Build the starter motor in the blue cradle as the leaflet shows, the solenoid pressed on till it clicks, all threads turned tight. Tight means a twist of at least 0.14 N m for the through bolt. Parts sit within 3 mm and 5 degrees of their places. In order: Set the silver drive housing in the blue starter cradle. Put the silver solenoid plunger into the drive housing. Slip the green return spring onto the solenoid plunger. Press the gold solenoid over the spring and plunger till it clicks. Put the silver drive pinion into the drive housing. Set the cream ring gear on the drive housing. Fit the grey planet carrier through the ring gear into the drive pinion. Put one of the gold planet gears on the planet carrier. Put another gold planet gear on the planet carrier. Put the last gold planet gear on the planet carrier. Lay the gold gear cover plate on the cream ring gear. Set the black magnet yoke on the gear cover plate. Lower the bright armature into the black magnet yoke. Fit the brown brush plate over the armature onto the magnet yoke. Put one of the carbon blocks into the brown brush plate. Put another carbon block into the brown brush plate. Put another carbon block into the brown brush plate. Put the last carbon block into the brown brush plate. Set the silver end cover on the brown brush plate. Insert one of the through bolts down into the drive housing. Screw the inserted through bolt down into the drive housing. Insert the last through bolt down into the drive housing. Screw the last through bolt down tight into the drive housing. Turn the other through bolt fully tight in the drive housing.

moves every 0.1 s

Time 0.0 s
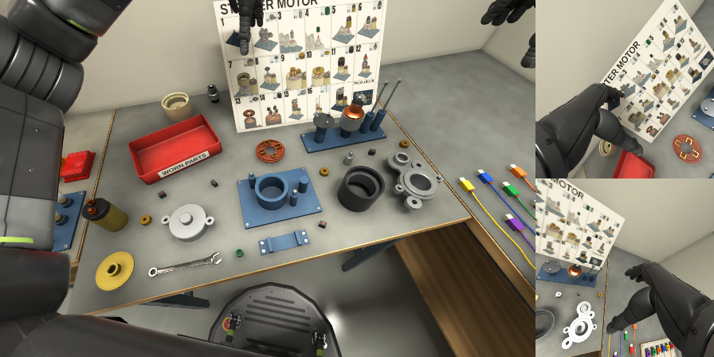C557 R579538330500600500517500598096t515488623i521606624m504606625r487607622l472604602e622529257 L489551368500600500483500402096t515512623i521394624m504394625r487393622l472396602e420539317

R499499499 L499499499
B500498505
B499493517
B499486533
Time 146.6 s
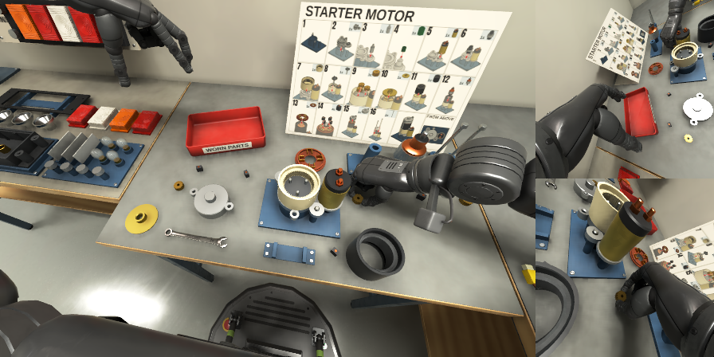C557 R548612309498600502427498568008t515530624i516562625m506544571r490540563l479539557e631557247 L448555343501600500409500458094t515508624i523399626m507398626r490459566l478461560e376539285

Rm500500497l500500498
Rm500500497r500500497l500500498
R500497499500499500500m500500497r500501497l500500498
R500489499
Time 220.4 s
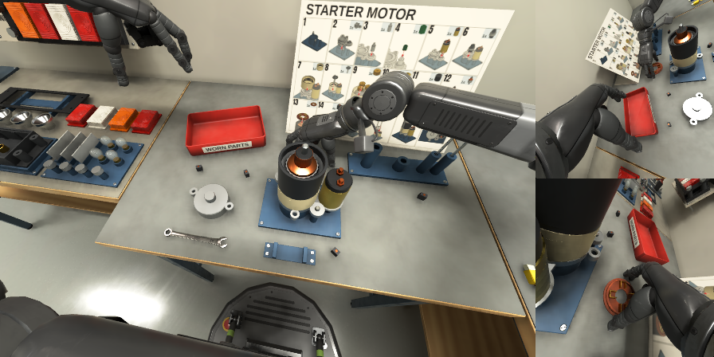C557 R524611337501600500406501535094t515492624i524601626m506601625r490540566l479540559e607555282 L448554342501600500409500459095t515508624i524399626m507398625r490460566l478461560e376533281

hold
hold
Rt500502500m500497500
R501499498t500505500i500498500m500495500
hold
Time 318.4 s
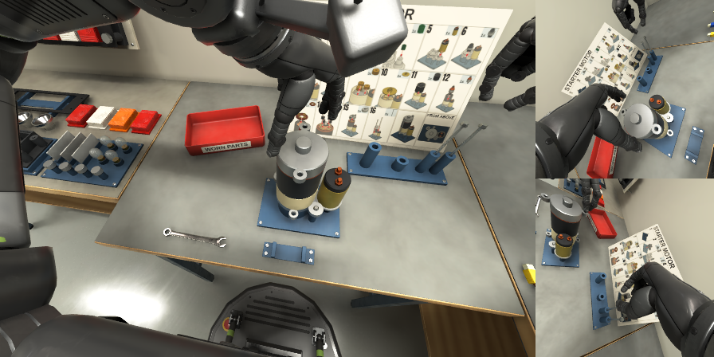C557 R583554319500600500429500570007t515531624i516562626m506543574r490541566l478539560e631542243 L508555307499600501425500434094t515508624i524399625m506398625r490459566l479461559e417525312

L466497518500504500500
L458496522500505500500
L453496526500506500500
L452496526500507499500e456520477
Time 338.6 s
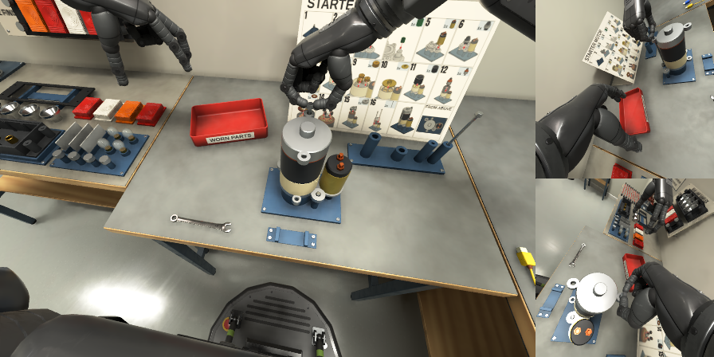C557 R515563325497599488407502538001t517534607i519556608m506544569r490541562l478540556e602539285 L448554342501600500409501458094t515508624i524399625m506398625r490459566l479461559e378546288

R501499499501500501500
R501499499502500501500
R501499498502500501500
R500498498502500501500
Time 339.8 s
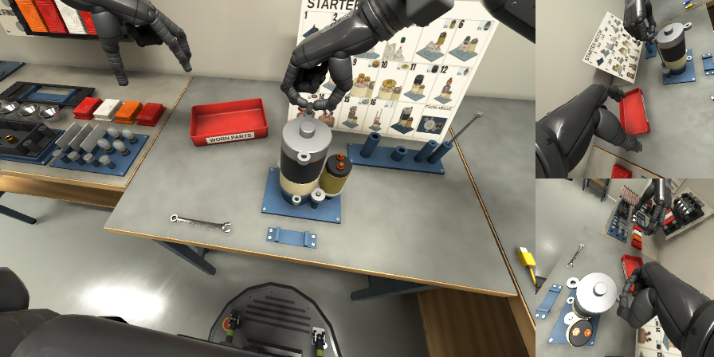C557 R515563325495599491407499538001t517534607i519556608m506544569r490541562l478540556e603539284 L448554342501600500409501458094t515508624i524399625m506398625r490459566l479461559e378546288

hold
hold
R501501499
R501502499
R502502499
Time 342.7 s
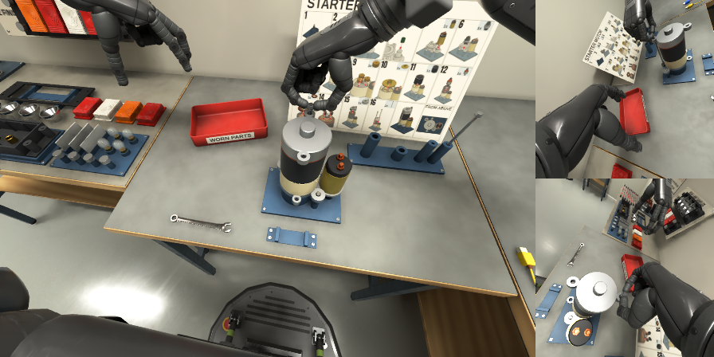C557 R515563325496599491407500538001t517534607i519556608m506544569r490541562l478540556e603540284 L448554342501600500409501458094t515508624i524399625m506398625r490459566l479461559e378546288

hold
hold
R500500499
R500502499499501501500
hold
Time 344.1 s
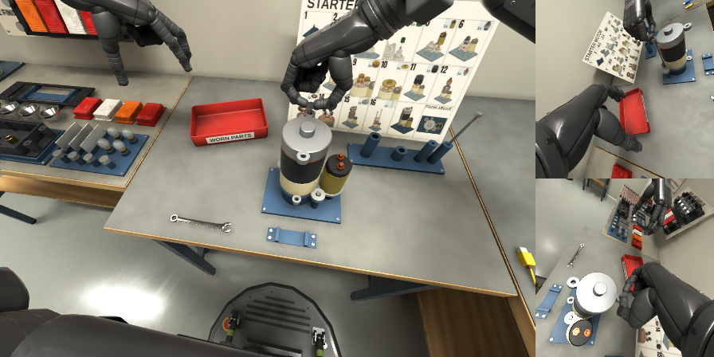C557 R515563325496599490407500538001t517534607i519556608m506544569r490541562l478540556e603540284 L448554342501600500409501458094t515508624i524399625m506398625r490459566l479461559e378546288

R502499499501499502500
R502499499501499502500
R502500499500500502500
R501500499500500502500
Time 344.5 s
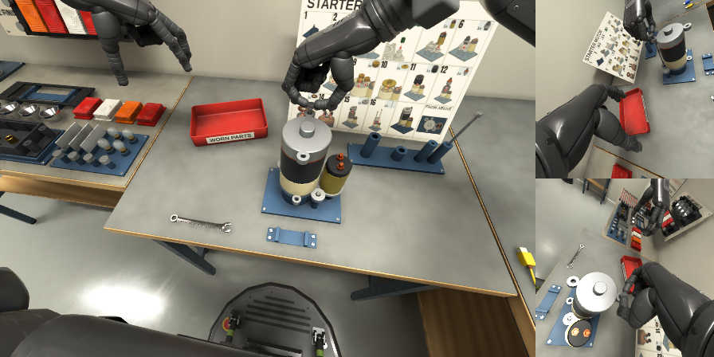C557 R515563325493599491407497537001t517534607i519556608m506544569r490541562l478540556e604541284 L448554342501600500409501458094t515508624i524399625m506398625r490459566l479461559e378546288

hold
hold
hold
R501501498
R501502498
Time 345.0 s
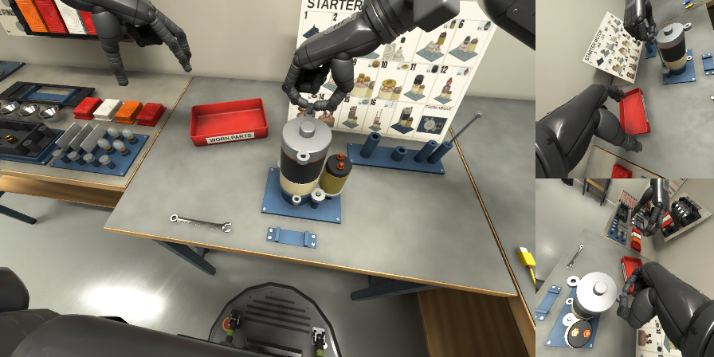C557 R515563325492599491407496537001t517534607i519556608m506544569r490541562l478540556e604541283 L448554342501600500409501458094t515508624i524399625m506398625r490459566l479461559e378546288

R501502499
R501500499
hold
R501499499501500500500
hold
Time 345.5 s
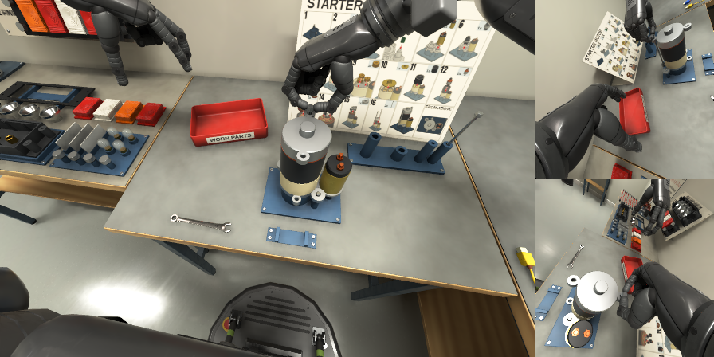C557 R515564325492599491407496537001t517534607i519556608m506544569r490541562l478540556e604542283 L448554342501600500409501458094t515508624i524399625m506398625r490459566l479461559e378546288

hold
hold
R501500498
R501502498
hold
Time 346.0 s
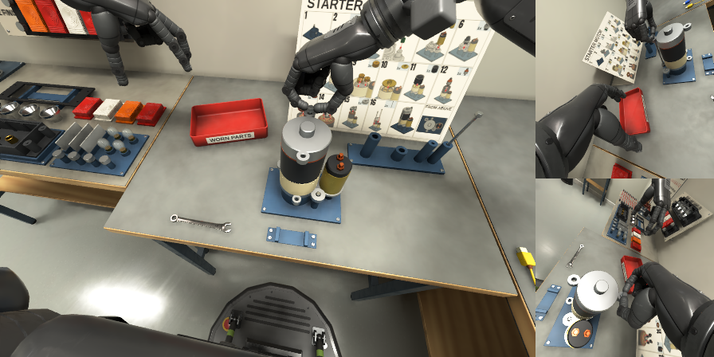C557 R515565325492599492407496537001t517534606i519557609m506544569r490541562l478540556e604542283 L448554342501600500409501458094t515508624i524399625m506398625r490459566l479461559e378546288

hold
Rt502504498
hold
Rt501504498
R501499499501500500500t500502499i500497498
R500500499503499501500t499500500i500499500
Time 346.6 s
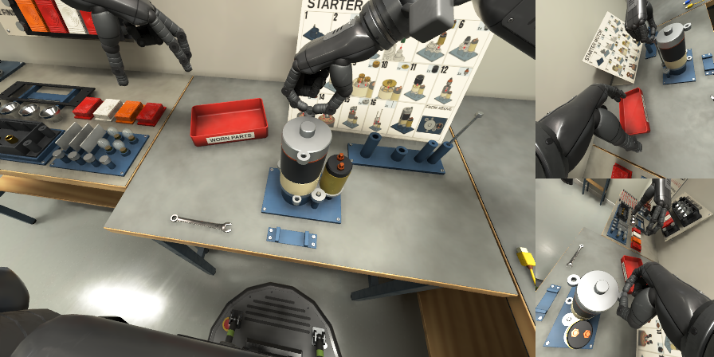C557 R515565325492599492407496537001t517534606i519556609m506544569r490541562l478540556e605542283 L448554342501600500409501458094t515508624i524399625m506398625r490459566l479461559e378546288

R500500498505499502500t500499500i500501500e505500496
R500499498506499502500t500498500i500502500
R500499498506489502500t500497500i500503500
R500499499506470502500t500497500i500504500
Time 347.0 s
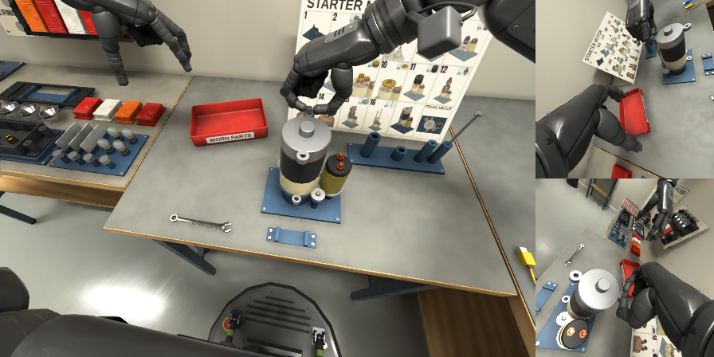C557 R514565325490599500404490526005t517532606i519559609m506544569r490541562l478540556e606543282 L448554342501600500409501458094t515508624i524399625m506398625r490459566l479461559e378546288

R500500499505455502500i499505500m500500502r500500502l500500501
R499499499502448502500t501500500i499504499m500500504l500500502
R499499498500447501500t500501500i499502499m500500504r500500502e456505527
R499499497500448501500m500500503r500500502
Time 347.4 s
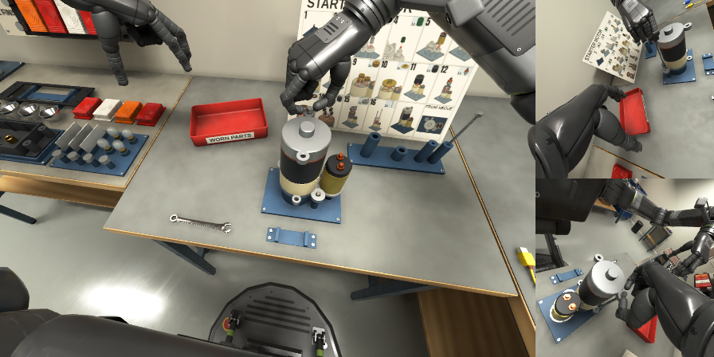C557 R514565325489599494411488455007t517531606i518563608m506543573r490541564l478540558e593549291 L448554342501600500409501458094t515508624i524399625m506398625r490459566l479461559e378546288

R499498497500459500500r500500502l501500501
R500498498500478500500m500500501
Rr500500501
Rl500499501
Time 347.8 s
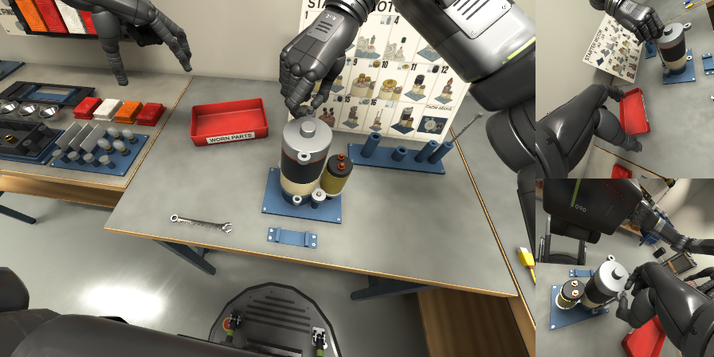C557 R514565324491599491428487432007t517531606i518563608m506543574r490541565l479540558e582549296 L448554341501600500409501458094t515508624i524399625m506398625r490459566l479461559e378546288

hold
Rt500502500i500497500l500499501
R500500499500494500500t501505500i501495500e495492501
R500500499500489500500e491487502
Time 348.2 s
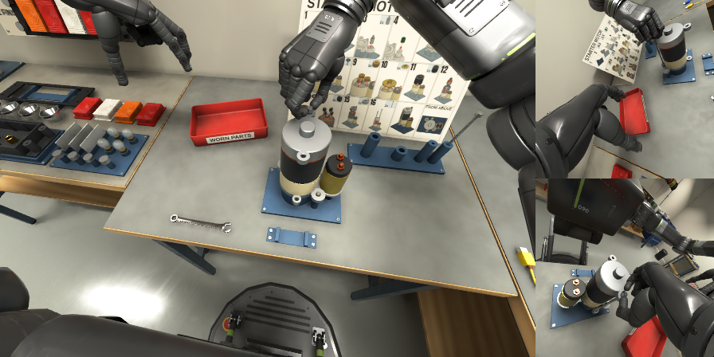C557 R514565325491599491431487429003t517533607i518560608m506543574r490540566l478539559e581547297 L448554342501600500409501458094t515508624i524399625m506398625r490459566l479461559e378546288

R500499499501490500500t500499500i500495500
R500499498500494500500i500495500
R500500498500499500500i501495500
R501500498500506500500i500499500
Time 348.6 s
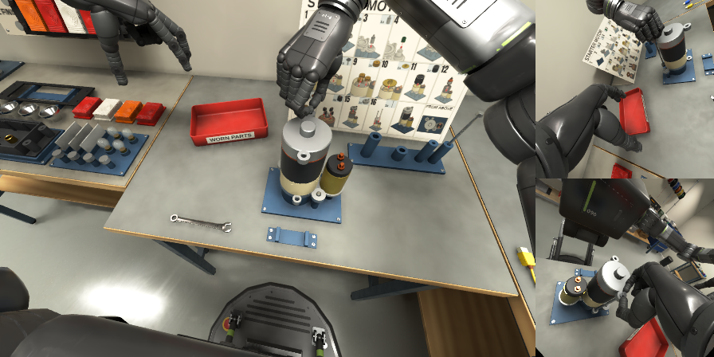C557 R514565324492599491436488425003t517532606i519555608m506543574r490540566l478539559e579545297 L448554341501600500409501458094t515508624i524399625m506398625r490459566l479461559e378546288

R502499499500525500500t501504499i501497498
R503500500500545500500t501508497i501495496m500500497r500500497l501500497
R503499500500556500500t501506497i501496497
R503499499500558500500t501504498m500500497r500500497
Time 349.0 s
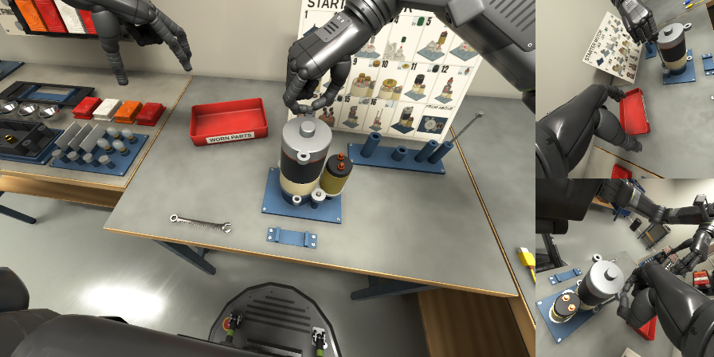C557 R514565325489599497404489476001t517534606i519556608m506543571r490540563l479539557e594546290 L448554341501600500409501458094t515508624i524399625m506398625r490459566l479461559e378546288

R502499498500556500500i501494497m500500497r500500497l500500498e543487469
R501499498501552501500m500500497l500501498
R501499497501549501500m500500497r500500497
R501499497500547501500
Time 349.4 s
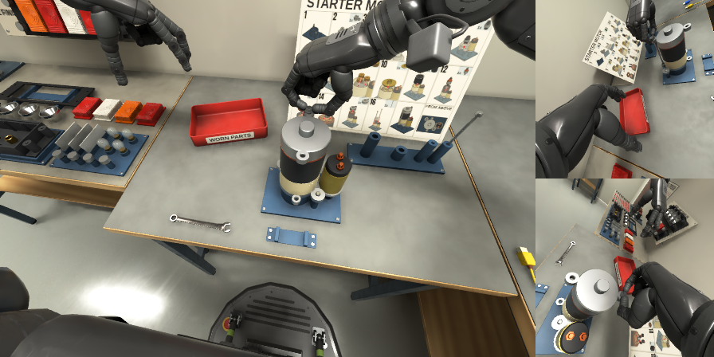C557 R514565326490599506412488546000t517534606i519556608m506543568r490540560l479540555e608539279 L448554341501600500409501458094t515508624i524399625m506398625r490459566l479461559e378546288

R500499497500546501500m500501498r500501498l500501498
R500500497500545500500
R500500497501546500500e482483510 Le501499501
R499499498501536500500
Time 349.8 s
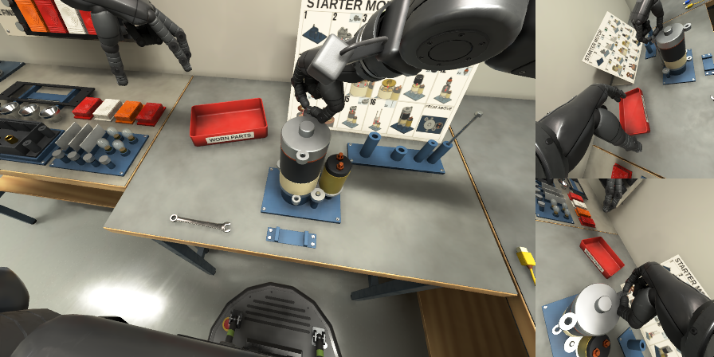C557 R515565326495599511456488589001t517535606i519556608m506544566r490541559l478541553e606529278 L448554342501600500409501458094t515508624i524399625m506398625r490459566l479461559e378546288

R499499498501518501500
Rt502501499i500496497m500500501r500500501l500500501
R499499499500501500500
hold
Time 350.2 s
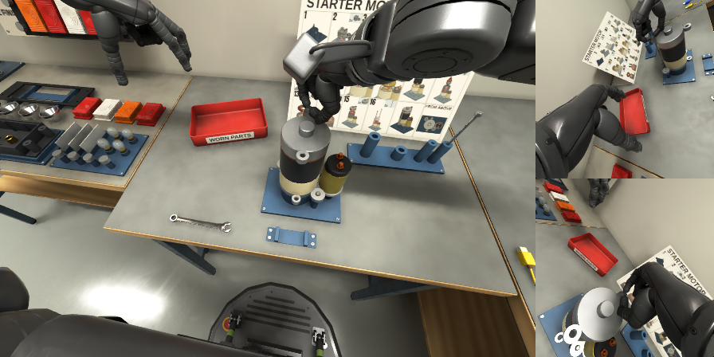C557 R515565326495599511465488593001t517534606i518556608m506544567r490541560l478541554e604528280 L448554342501600500409501458094t515508624i524399625m506398625r490459566l479461559e378546288

Rm500499502r500500501l501499501
Ri500497498m500500501
R499499498500499499500t501500500i500499500m500501500l500501500
R499499498500494499500t500499500i500501500m500501499r500500499l499501499
R498500499500478500500t500498500i500502500
R499500499500462500500t500497500i500502500
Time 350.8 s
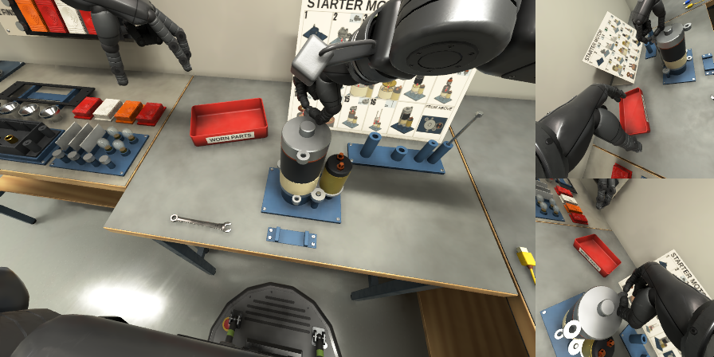C557 R515565325495599510453488588003t517533606i518558608m507545567r490541560l478541554e606530279 L448554342501600500409501458094t515508624i524399625m506398625r490459566l479461559e378546288

R501499500500455500500t500497500i500503500
R501499501500454501500t500497500i499504500m500500501r500500501l501500501
R500498501500452501500t500500501m500499504r500500502e493537514
R499499499501449501500m500499505r500498503l500500502
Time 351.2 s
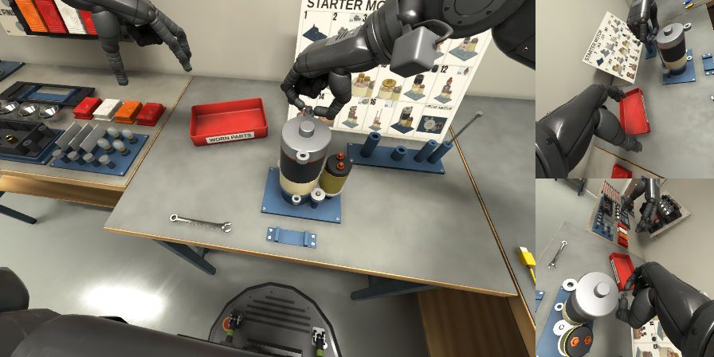C557 R514565326490599505414489549008t517530606i518561608m507545568r490541560l478541554e607543281 L448554342501600500409501458094t515508624i524399625m506398625r490459566l479461559e378546288

R499500498501446500500m500499504r500498503l501498503
R499499498501445500500t501500500m500500502r500499503l501498503
R499499498500445500500m500500502l501499503e455504528
R499499498500445500500r500500502
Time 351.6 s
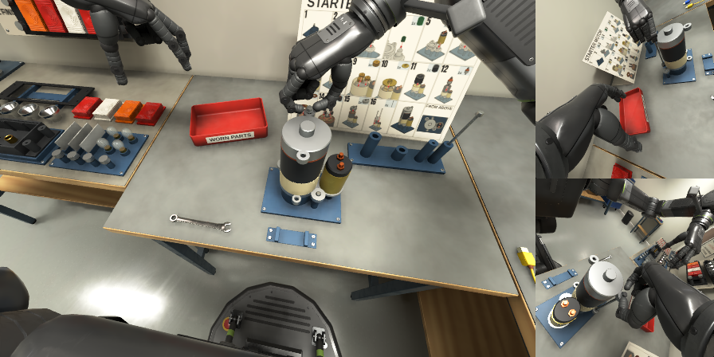C557 R514565325489599496406488468007t517531607i518562608m507543572r490539564l479539558e593550291 L448554341501600500409501458094t515508624i524399625m506398625r490459566l479461559e378546288

R500498498500455500500m500500502r500500502l500500502e455492520
R500499498500475500500r500501501
Rr500501501
hold
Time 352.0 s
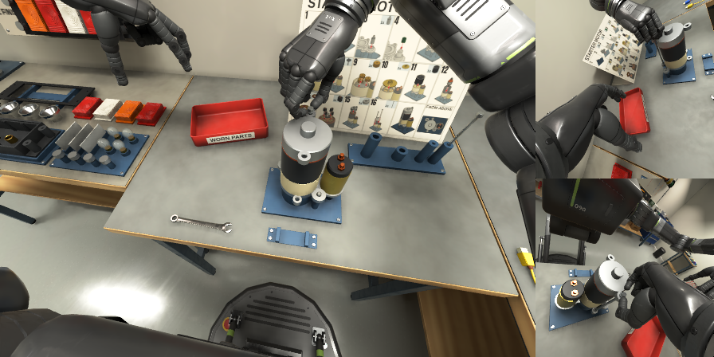C557 R514565324491599491428487432007t518531606i518562608m507543574r491540565l479539560e582549296 L448554341501600500409501458094t515508624i524399625m506398625r490459566l479461559e378546288

hold
R501499499501495499500t500502500i501497500e495493501
R500499499501489500500t500505500i501494500e491488502
R500498498500489500500
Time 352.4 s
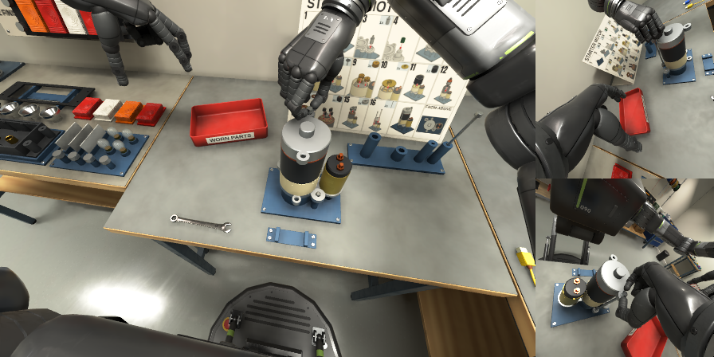C557 R514565325492599491431488429005t518532606i518561608m507543574r491540566l479539560e580546297 L448554342501600500409501458094t515508624i524399625m506398625r490459566l479461559e378546288

R501499498500494500500t500502500i501494500
R501499498500499500500t500498500i501494500
R501500498500506500500t500500499i500498499
R501500499500525500500t500503498i500497497m500500498r499500499l500500499
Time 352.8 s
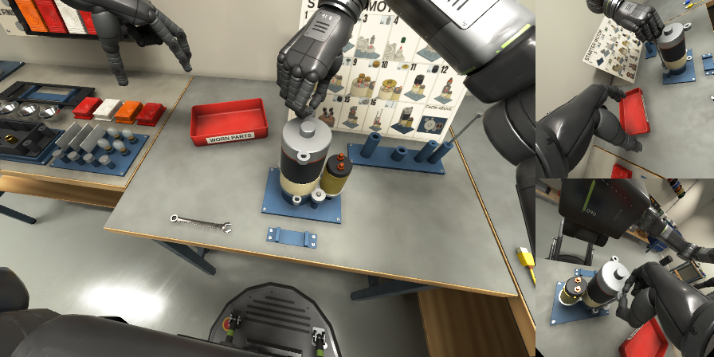C557 R514565324492599491434488426002t518532607i519555609m507543574r491540566l479539560e580546297 L448554341501600500409501458094t515508624i524399625m506398625r490459566l479461559e378546288

R502500501500545500500m500500497r500500497l500500497
R503500500500556500500
R502499499500558500500i501496498m500500497r500500497
R502499499500555501500t501503499i501495497m500500497r500501498l500501498e543487469
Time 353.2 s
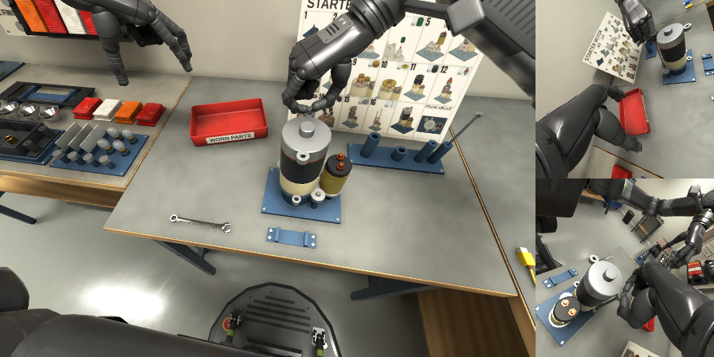C557 R514565325489599498402489486001t517534606i518557608m507543571r490540563l479539557e599547288 L448554341501600500409501458094t515508624i524399625m506398625r490459566l479461559e378546288

R501499498501552501500
R501499498501549501500t501505498i501493496m500500497r500501498l501501498
R501499498500547501500
R501499498500545500500t502506498i502492496m500500497r500501497l500501498
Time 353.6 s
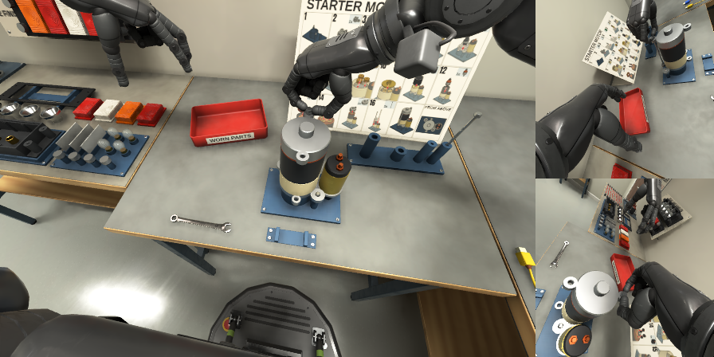C557 R515565326490599506416488554001t517534606i518557608m507544568r490541561l479540555e609537278 L448554342501600500409501458094t515508624i524399625m506398625r490459566l479461559e378546288

R500500498500545500500
R500500498501546500500t502507497i502491495m500501498l500500498e482486510
R500499498501536500500i501490495m500501498r499501498l500500498
R499499498501518500500
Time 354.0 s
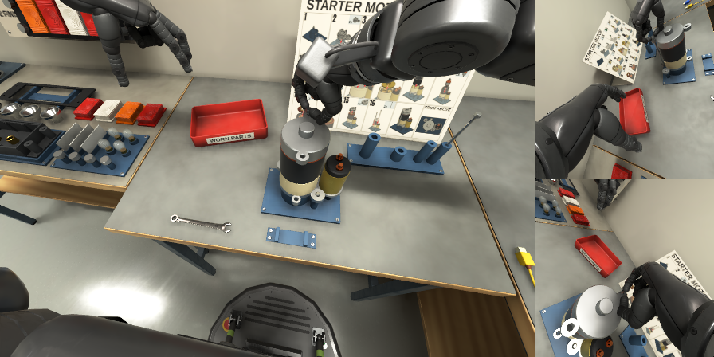C557 R515565326495599511461488591001t517534606i519556608m507544565r490542558l479541553e604530280 L448554342501600500409501458094t515508624i524399625m506398625r490459566l479461559e378546288

Rt502508496i501490494
Rt502506497i502492495
Rt502503499i501495497m500500501r500500501l501500501
Rt501502499i501496498l500500501
R499500499500499500500t500501500i500499500r500500501
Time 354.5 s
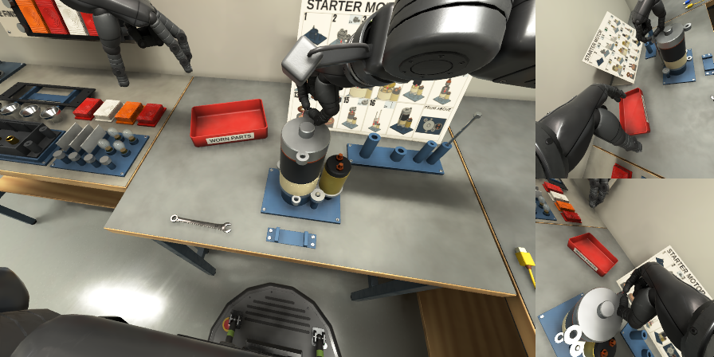C557 R515565326495599512465488593001t517534606i519556609m507544565r490542558l478541553e604529280 L448554342501600500409501458094t515508624i524399625m506398625r490459566l479461559e378546288

R499500499500494500500t500499500i500501500m500500499r500500499l500500499
R499500499500478499500t500498500m500500499l500500499
R500500499500462499500t501497500i500502500
R501500500500454500500t500497500i499503500
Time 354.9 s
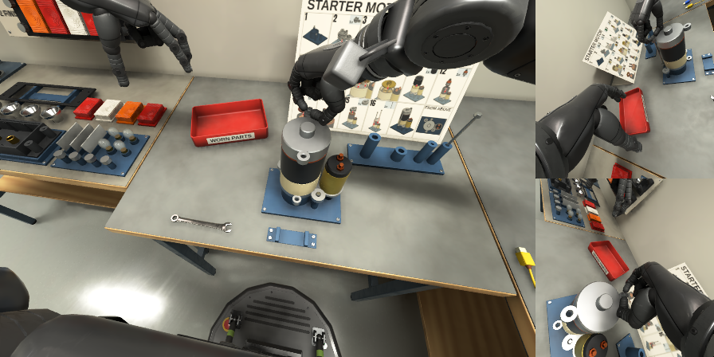C557 R515566326493599509440489580004t516532606i519557609m507544564r490542557l478541552e608534279 L448554342501600500409501458094t515508624i524399625m506398625r490459566l479461559e378546288

R501499501500452501500t500496500i499504500
R500498501500451501500t500499500i499505499m500499504r500500503l501499502e491537515
R499499500501448500500t501501500m500500506r500499504l501498503
R499500498501445500500i500502499m500500506l501498505
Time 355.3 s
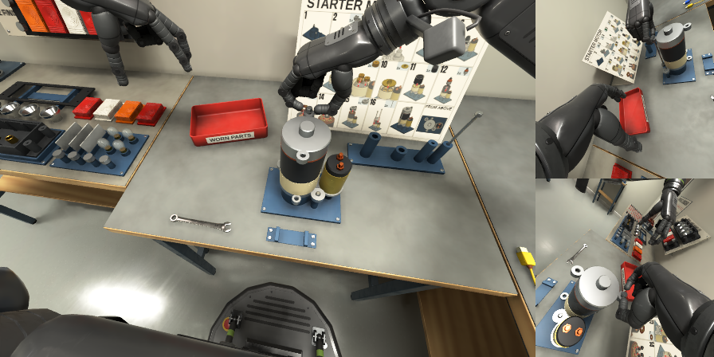C557 R514565326489599501402488514008t517531606i518563608m507544569r490541560l478540554e605547283 L448554342501600500409501458094t515508624i524399625m506398625r490459566l479461559e378546288

R499498498500445500500m499500506r500497504
R499499497500445500500r500498504l500500503e454503528
R499499497500445500500l500501503
R500499498500456500500m500500502r500500502l501500502e457491519
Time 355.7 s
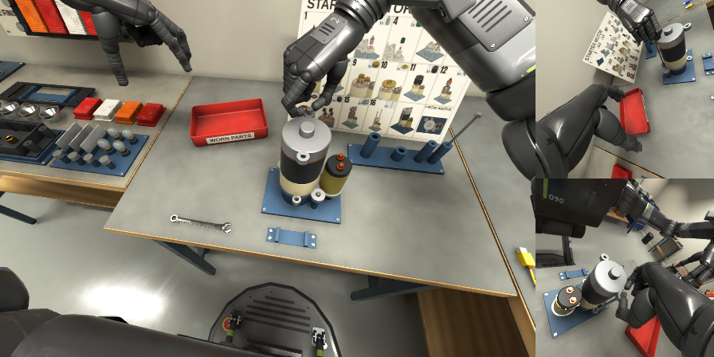C557 R513565325490599492420487442007t517531606i518563608m506543573r490539564l478539558e587551294 L448554342501600500409501458094t515508624i524399625m506398625r490459566l479461559e378546288

R501499498500477500500l501500502
Rr500501501
Rr500501501
hold
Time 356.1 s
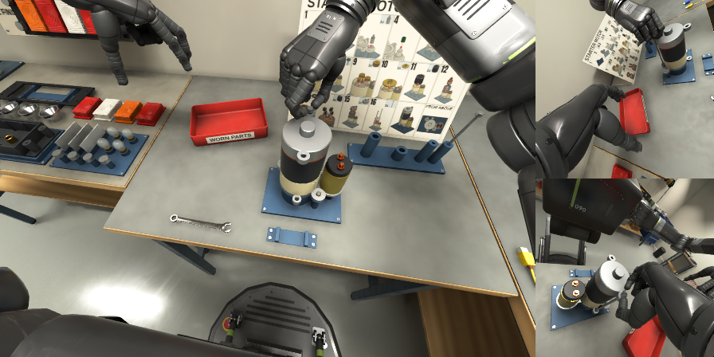C557 R514565324491599491427487433007t517531606i518563608m506543574r490540566l479539560e582549296 L448554341501600500409501458094t515508624i524399625m506398625r490459566l479461559e378546288

R500499499501499500500t500502500i500497500
R499499499501494500500t500505500i500495500e493494502
R500499499500489500500e489489503
R500499499500490500500t500499500i501495500
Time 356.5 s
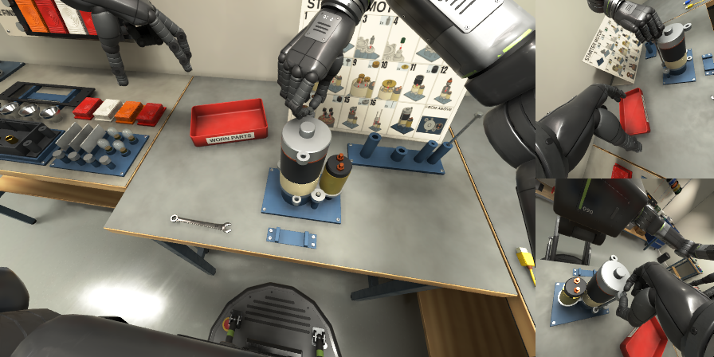C557 R514565325492599491434487426002t517534606i518559608m506543574r490540566l479539560e580546297 L448554342501600500409501458094t515508624i524399625m506398625r490459566l479461559e378546288

R500500498500494500500i501495500
R500500498500499500500i501495500
R501499499500506500500i500499499
R502499500500525499500t500504499i500498498m500500499r500500499l500500499
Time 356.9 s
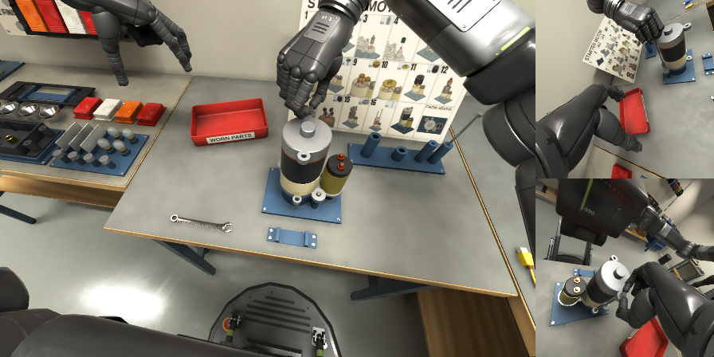C557 R514565325492599491431488429003t517532606i519556608m506543574r490540566l479539560e580546297 L448554342501600500409501458094t515508624i524399625m506398625r490459566l479461559e378546288

R503499500500545499500t501507497i501494496m500500497r500500497l500500497
R503499499501556500500t501509496i501492495
R503499499501558501500m500500497r500500497
R502499498500555501500t502508496i502490495m500500497r500500497l501501498e544488469
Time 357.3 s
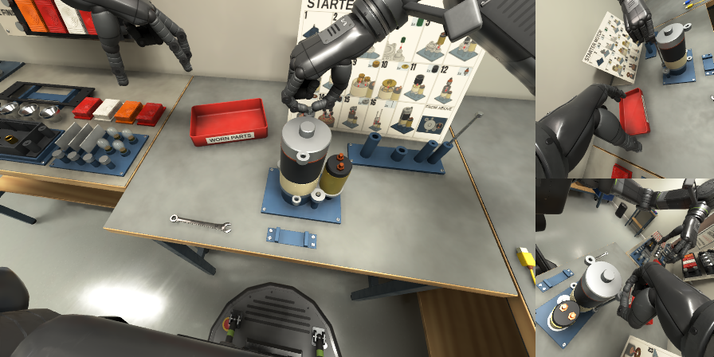C557 R514565326489599499401489496001t517534606i519556608m506544571r490540563l479539557e598547288 L448554341501600500409501458094t515508624i524399625m506398625r490459566l479461559e378546288

R502499498500553501500m500500497l501501498
R501499497500550501500m500500497r500500497l501501498
R501499497501547501500t502508496m500500497r500500497l500500498
R500499497501546501500
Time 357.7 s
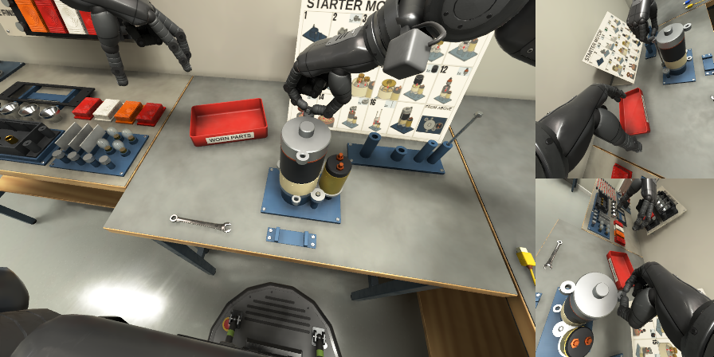C557 R515565326491599507421488560000t516534606i519556608m506544567r490540559l479540554e609538278 L448554342501600500409501458094t515508624i524399625m506398625r490459566l479461559e378546288

R500500497500545500500m500500497r500501497l500500498
R500500497500545500500e483486511 Le501500501
R499499497501535500500
R499499498501519501500m500501498r499501499l500501499
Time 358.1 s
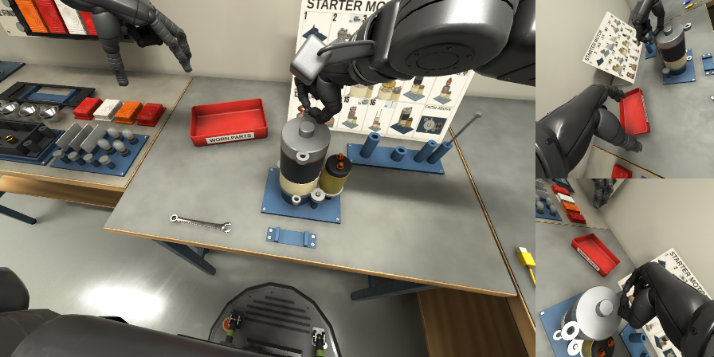C557 R515565326496599511463488592000t516534606i519556608m506544565r490541557l479540552e604531280 L448554342501600500409501458094t515508624i524399625m506398625r490459566l479461559e378546288

Rt503505498i502493496r499502499
Rt503502498i501495497m500501501r500501501l500501500
Rm500500503r500500502l501500502
Rt502502499i500497498m500499502l500499501
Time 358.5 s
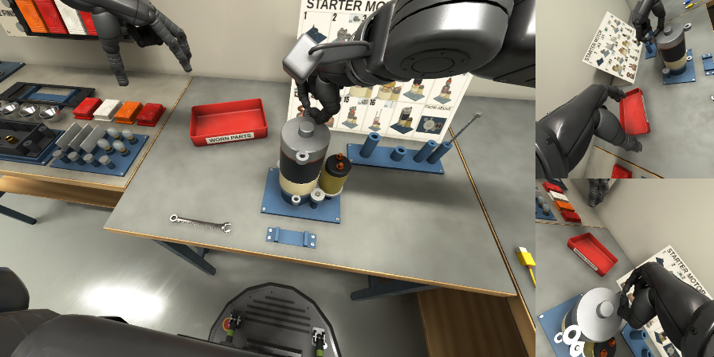C557 R515565326495599511465488593001t516534606i519556608m506545566r490542558l479541553e603530281 L448554342501600500409501458094t515508624i524399625m506398625r490459566l479461559e378546288

R498499498500499499500t500501500i500499500m500500499r500500499l500499500
R498500498500494499500t500499500i501500500l500500499
R498500498500478500500t500498500i500501500
R499500499500462500500t501497500i500502500m500500499
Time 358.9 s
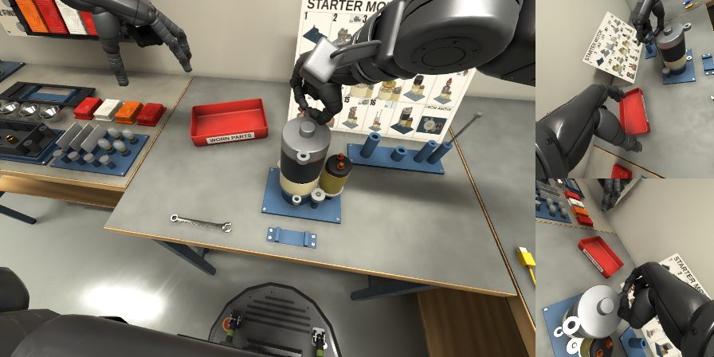C557 R515565326494599510447489584003t516533606i519557609m506545564r490542557l478541552e606532280 L448554342501600500409501458094t515508624i524399625m506398625r490459566l479461559e378546288

R501500500500454500500t501497500i500503500
R501499501500453501500t500496500i500504500
R500498500500451501500t500498500i499505499m500499503r500499502l500500502e492539514
R499499499501448500500t501501500m500500506l500499504
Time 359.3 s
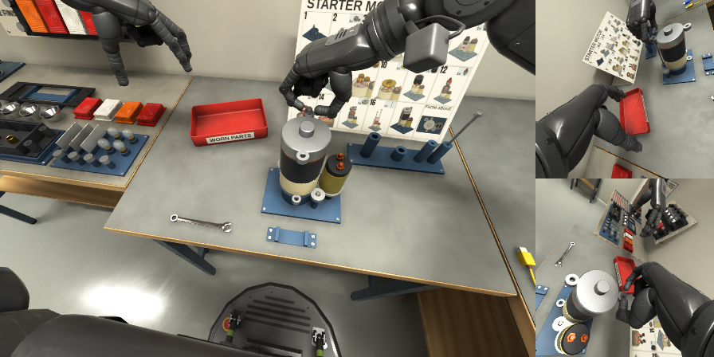C557 R514565326489599503406488532009t516529606i519562608m506544565r490541558l478541553e607545281 L448554342501600500409501458094t515508624i524399625m506398625r490459566l479461559e378546288

R499500499501446500500m500500506r500499506l500499503
R499499499501445501500m500500506r500499504
R499499498500444500500m500499505l501500502e453503528
R499499497500444500500r500500502e449492526
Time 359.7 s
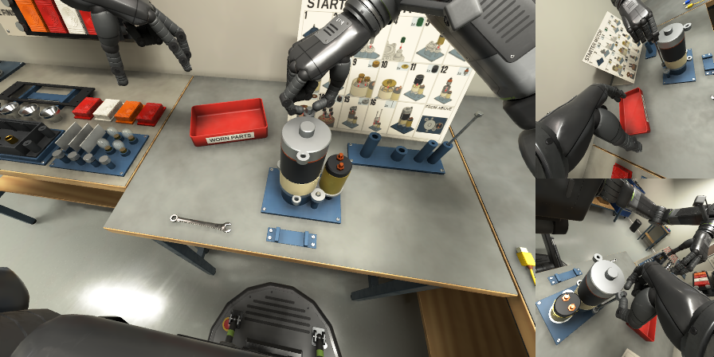C557 R514565325489599494411488457007t517531606i518563608m506543573r490540562l478540556e592552292 L448554342501600500409501458094t515508624i524399625m506398625r490459566l479461559e378546288

R499498497500457500500m500500502r500500502
R500499498500478500500r500500502l500500502
Rr500500502
Rr500500502
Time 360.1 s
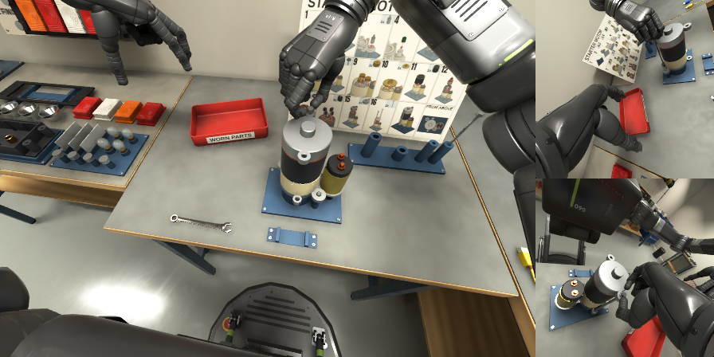C557 R514565324490599491427487433007t517531606i518563608m506543574r490540565l478540558e582549296 L448554341501600500409501458094t515508624i524399625m506398625r490459566l479461559e378546288

R502499499501500499500l500499501
hold
R500499499500499500500t500502500i500497500
R500500498500495500500t500505500i500495500e496493501
